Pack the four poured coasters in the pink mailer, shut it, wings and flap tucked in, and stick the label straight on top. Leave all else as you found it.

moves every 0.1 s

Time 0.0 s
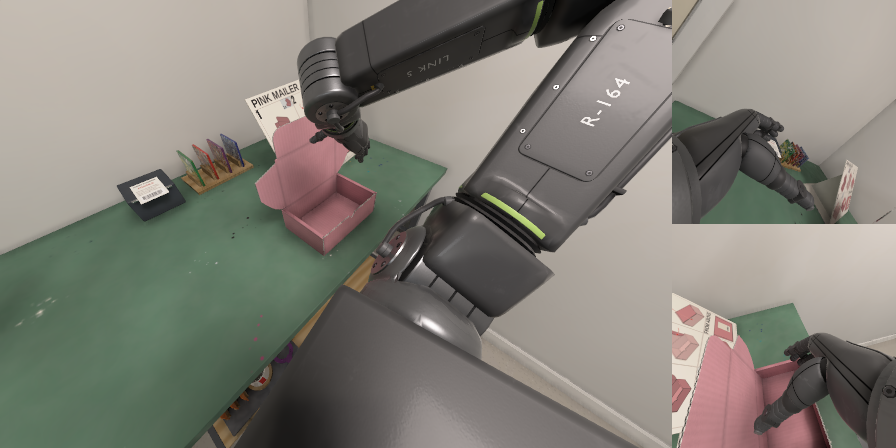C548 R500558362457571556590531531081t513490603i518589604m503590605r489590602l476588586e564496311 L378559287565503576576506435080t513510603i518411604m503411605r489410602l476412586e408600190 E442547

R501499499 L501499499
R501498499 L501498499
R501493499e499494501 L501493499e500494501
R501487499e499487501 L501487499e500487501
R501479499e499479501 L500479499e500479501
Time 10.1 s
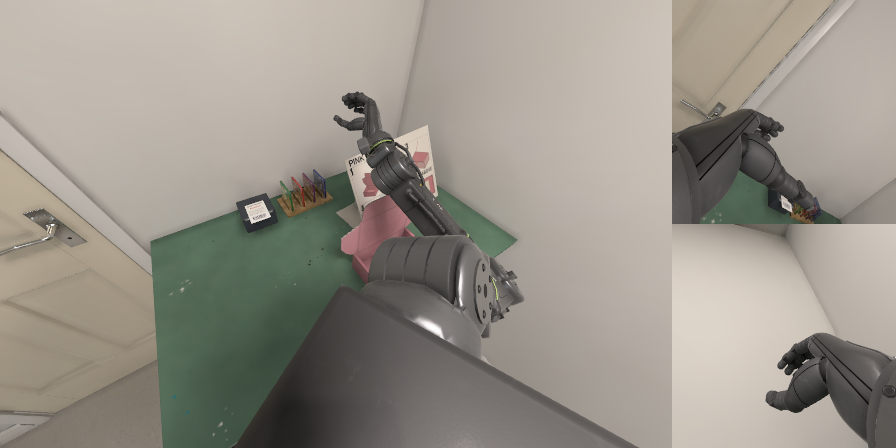C548 R505553387422508563545439565032t513517605i518562606m503561605r490562602l477564592e575604304 L378559287565503576576506435080t513510603i518411604m503411605r489410602l476412586e408600190 E442547

R531531498481508498500e509502473
R518519497
R509509498495502499500
hold
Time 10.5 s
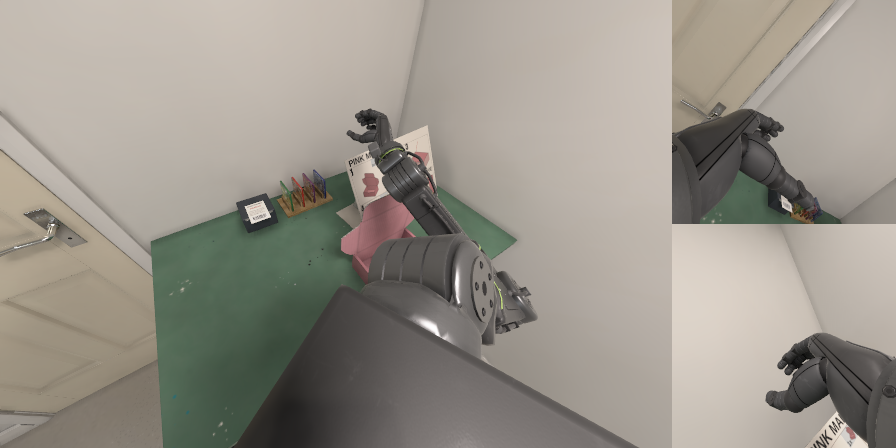C548 R511560387426518565548447570032t513517605i518562606m503561605r490562602l477564592e577605296 L378559287565503576576506435080t513510603i518411604m503411605r489410602l476412586e408600190 E442547

hold
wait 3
R500499498
R501498497
hold
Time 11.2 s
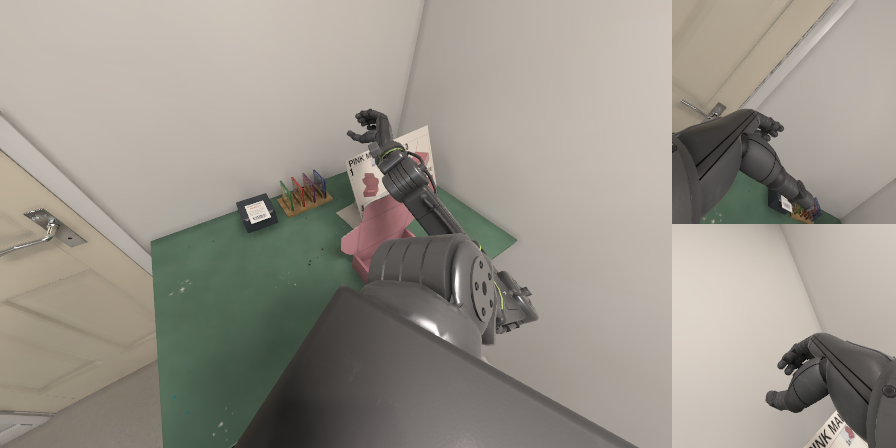C548 R511560386426518565548447570032t513517605i518562606m503561605r490562602l477564592e577605296 L378559287565503576576506435080t513510603i518411604m503411605r489410602l476412586e408600190 E442547

hold
hold
hold
R482494490505502505500
R463489482511504510500
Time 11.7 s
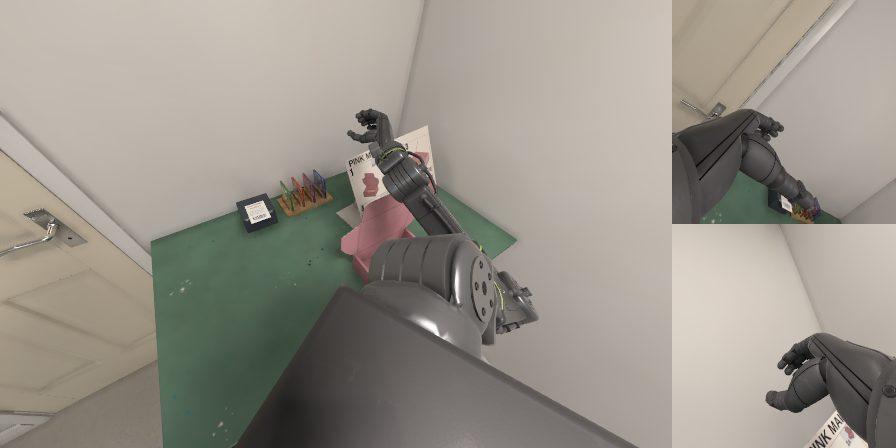C548 R511560386426517565549446569032t513517605i518562606m503561605r490562602l477564592e576606296 L378559287565503576576506435080t513510603i518411604m503411605r489410602l476412586e408600190 E442547

R445485477516506515500e414558509
R438484477517507516500
R434485481516509516500
R433488486515511515500e383530490
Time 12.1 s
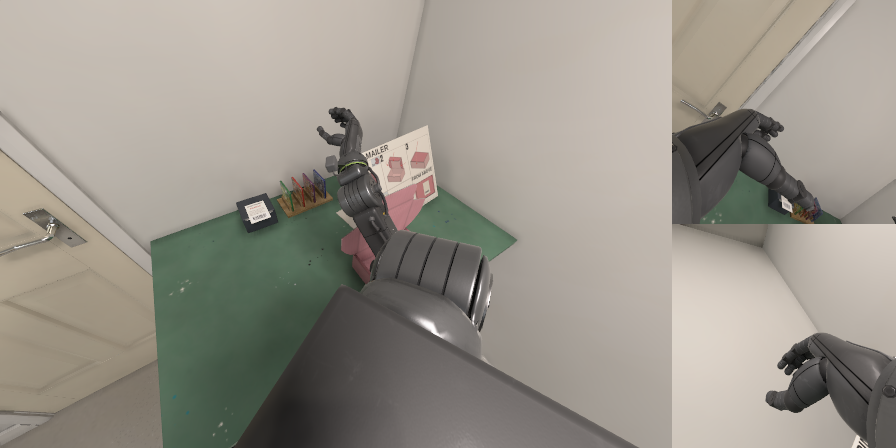C548 R492555379432493573564445554032t513517605i518562606m503561605r490562602l477564592e545624297 L378559287565503576576505435080t513510603i518411604m503411605r489410602l476412586e408600190 E442547

R431494498511514512500e395513496
R434499507508515509500e420499508
R453501509505512505500e450494512
hold
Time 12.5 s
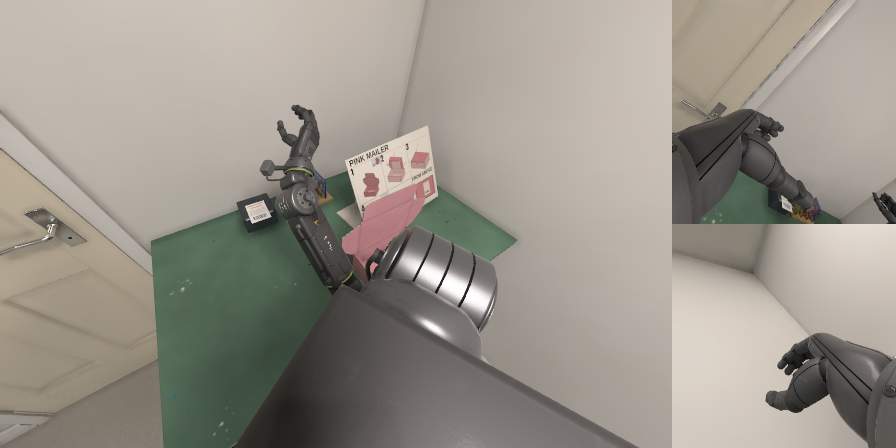C548 R471553381446477581578449537032t513517605i518562606m503561605r490562602l477564592e515627298 L378559287565503576576506435080t513510603i518411604m503411605r489410602l476412586e409600190 E442547

hold
hold
R503499499500500500500
hold
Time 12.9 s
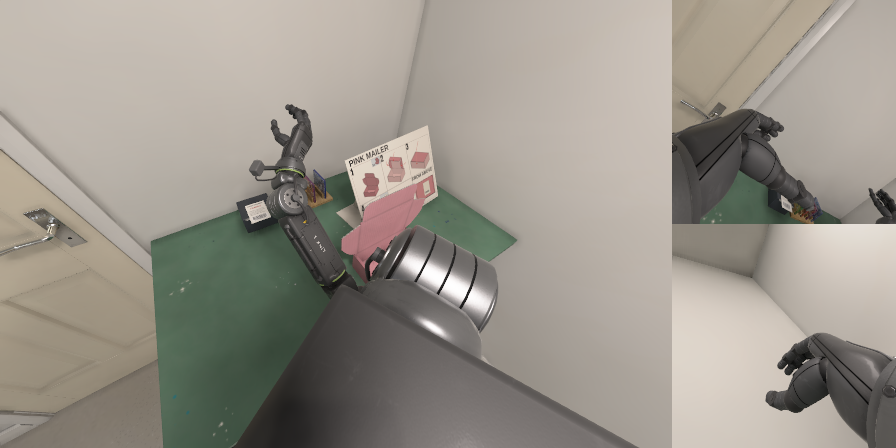C548 R469553381448476582579449535032t513517605i518562606m503561605r490562602l477564592e513626299 L378558287565503576576506435080t513510603i518411604m503411605r489410602l476412586e408600190 E442547

R495505509497503500500e497497510
R485514526493509499500e493490527
R481522541489514498500e485485536
R485528551485516496500e478483533
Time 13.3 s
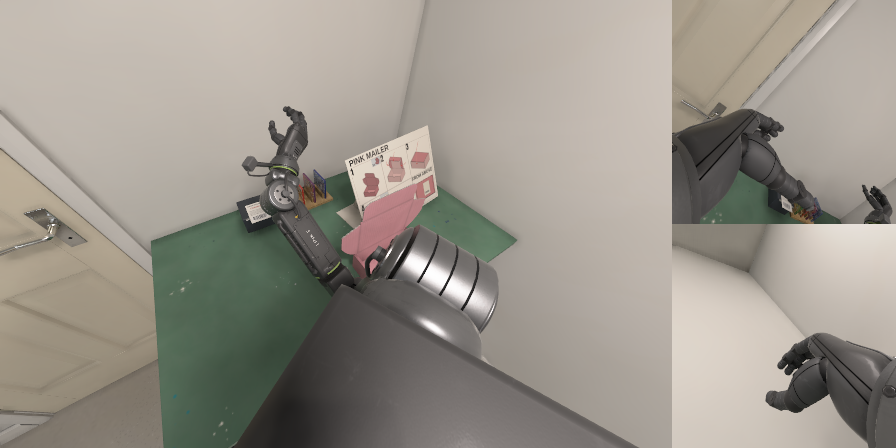C548 R465557388454481587581450532032t513517605i518562606m503561605r490562602l477564592e511624305 L378559287565503576576506435080t513510603i518411604m503411605r489410602l476412586e408600190 E442547

R492531553482515494500
R498532553480514493500
R503533552479512493500
R506534551478511494500
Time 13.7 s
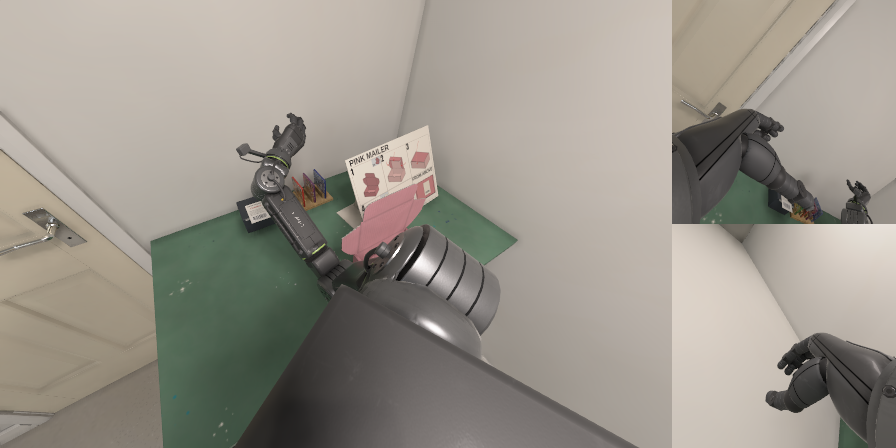C548 R464568406470502595582451528032t513517605i518562606m503561605r490562602l477564592e503619312 L378558287565503576576506435080t513510603i518411604m503411605r489410602l476412586e409600190 E442547

R508536551478510494500
R509537551477509494500
R510539550476508495500
R511541549476506496500
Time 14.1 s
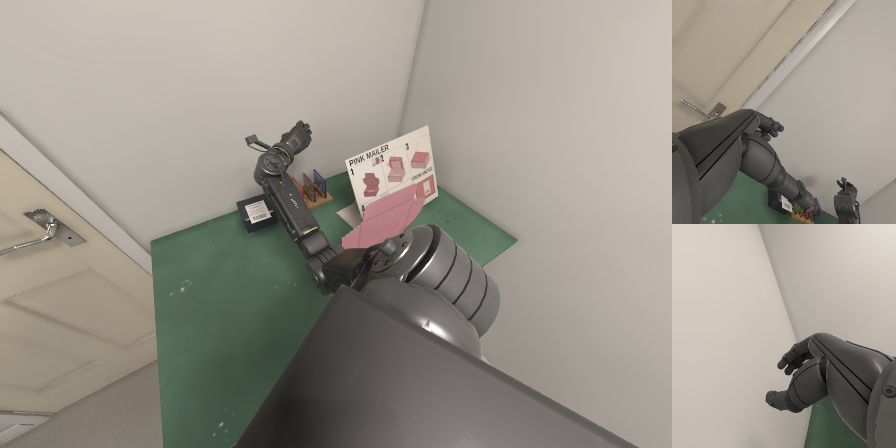C548 R467581424481528594582452531032t513517605i518562606m503561605r490562602l477564592e497612320 L378559287565503576576506435080t513510603i518411604m503411605r489410602l476412586e409600190 E442547

R512544546475505498500
R512546543475503499500
R513550537475501502500
R515552531476498504500
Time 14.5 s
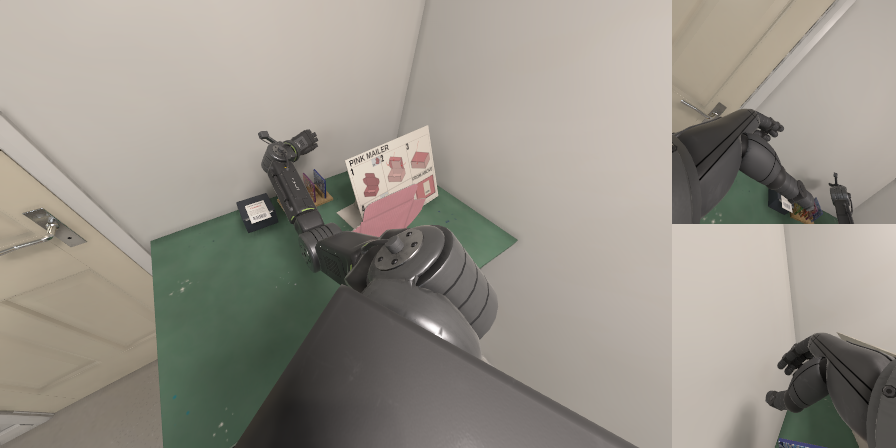C548 R470597439486553584583460539032t513517605i518562606m503561605r490562602l477564592e493602328 L378558287565503576576506435080t513510603i518411604m503411605r489410602l476412586e409600190 E442547

R517554522476496507500
R521555514478494509500
R526556505479492511500
R532556498481491512500
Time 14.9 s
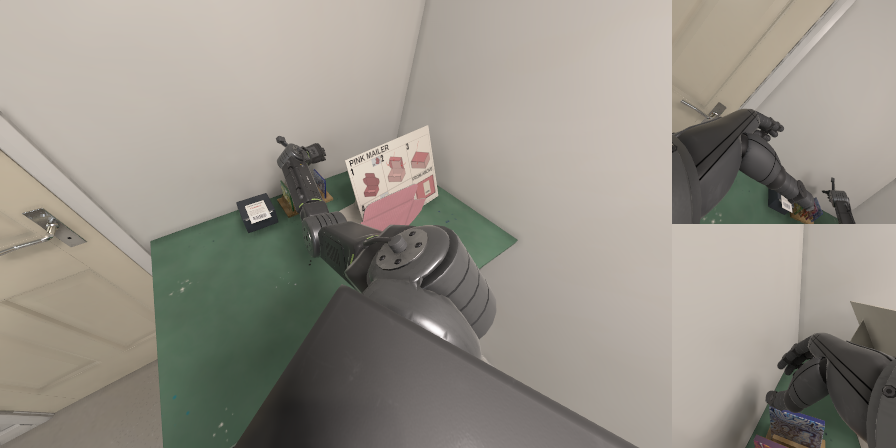C548 R476617445477571567583479551032t513517605i518562606m503561605r490562602l477564592e495599333 L379558287565503576576506435080t513510603i518411604m503411605r489410602l476412586e409600189 E442547

R530546494485492511500
R520528494491495507500
hold
R503501498
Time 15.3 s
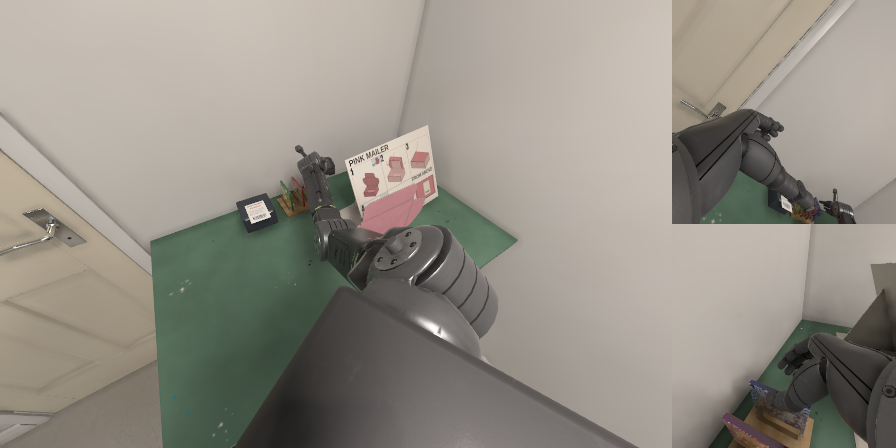C548 R483629443465576555581494559032t513517605i518562606m503561605r490562602l477564592e500603332 L378558287565503576576506435080t513510603i518411604m503411605r489410602l476412586e408600189 E442547

hold
hold
R499509500499500500500t500503500i500496500m500497500r500497500l500498500
R497519502t500506500i500494500m500495500r500495500l500496500
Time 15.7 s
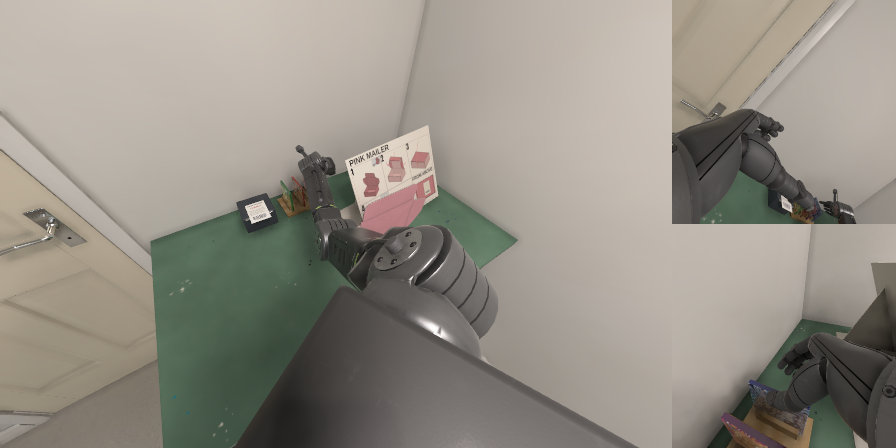C548 R483630443465576554581495559031t513517605i518561606m503561605r490562602l477563592e500602332 L378558287565503576576506435080t513510603i518411604m503411605r489410602l476412586e408600190 E442547

R495528504i500493500r500495500l500496500
R495528505t500505500i500493500m500495500r500495500l500495500
R497520503t500504500i500493500m500495500r500495500l500495500
Rt500504500i500493500m500495500r500495500l500495500
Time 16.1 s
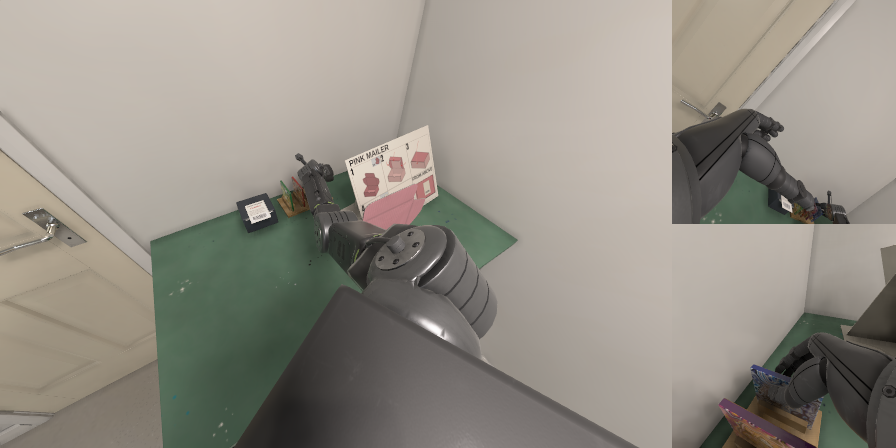C548 R482639445465577554581495559017t513524605i518552606m503554605r490555602l477557592e500599335 L378559287565503576576506435080t513510603i518411604m503411605r489410602l476412586e408600189 E442547

Rt500504500i500493499m500495500r500495500l500494500
Rt500504500i500493499m500495500r500495500l500494500
Rt499505500i500494500m500495500r500494500l500494500
Rt499500500i500499500m500495500r500494500l500494500
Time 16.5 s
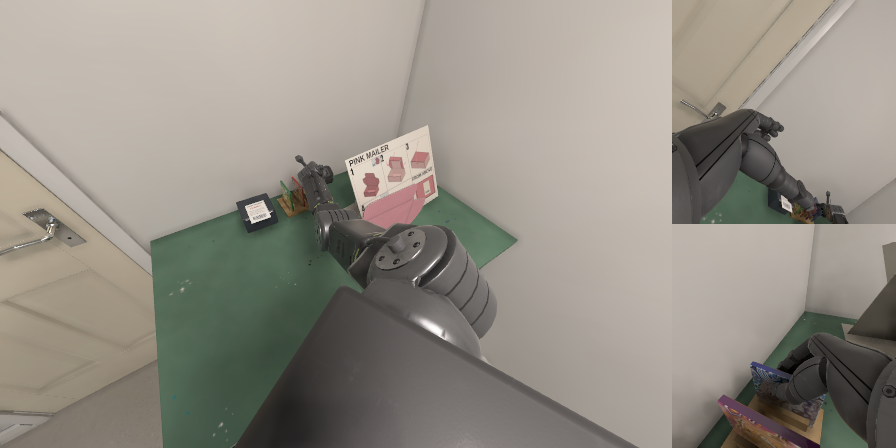C548 R482640445465577554581495559007t513527605i518546606m503548605r490549602l476550592e500598336 L378558287565503576576506435080t513510603i518411604m503411605r489410602l476412586e408600190 E442547

Ri500500499m500495500r500494500l500494500
Rt500502499i500499499m500497500r500495500l500495500
Rt501511497i500494498m500500499r500494500l501494500
R501498498t501517494i499490497m500499498
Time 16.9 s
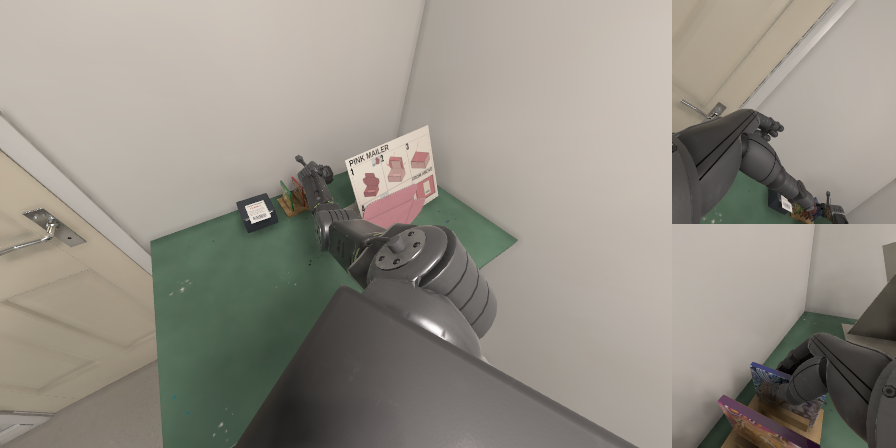C548 R482640445465577554581495559005t513527605i518545605m503545605r489543603l476543592e500598336 L378558287565503576576506435080t513510603i518411604m503411605r489410602l476412586e408600190 E442547

R501494498t502521492i499488496m500497497r501496498
R501487498t502520493r501494497
R500472498m500497499l500499499
R500462498r501495498
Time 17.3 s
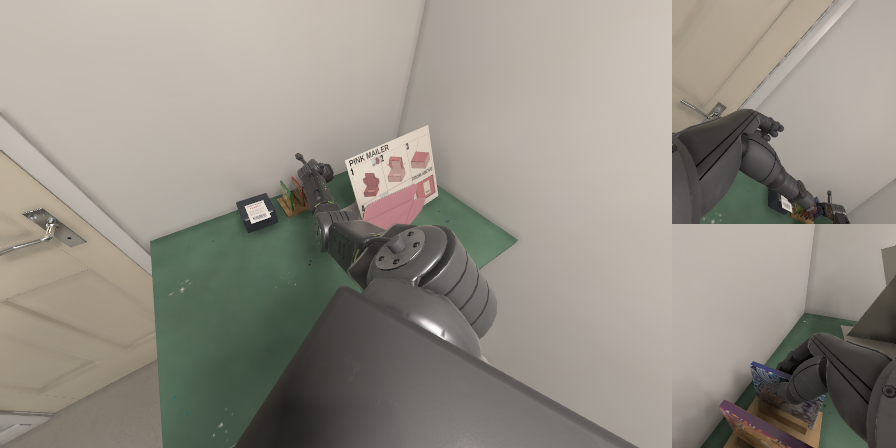C548 R482637445465577554581495559003t513528605i519544606m503544604r489542603l477541592e500599335 L378558287565503576576506435080t513510603i518411604m503411605r489410602l476412586e408600189 E442547

R500466498
Rm500498499
hold
hold
